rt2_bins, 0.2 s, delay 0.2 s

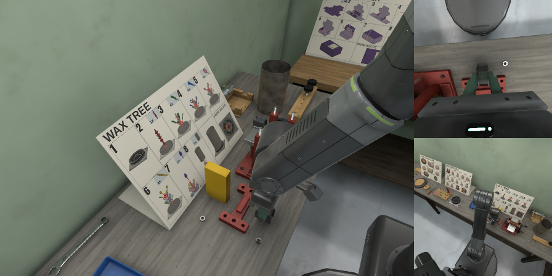R 407 9 53, 0 0 -100, 0 100 0, 26. Camera 326 355 626, 42 -59 -69, -84 -54 -5

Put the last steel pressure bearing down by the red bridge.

0 128 128 127 128 128 128 220
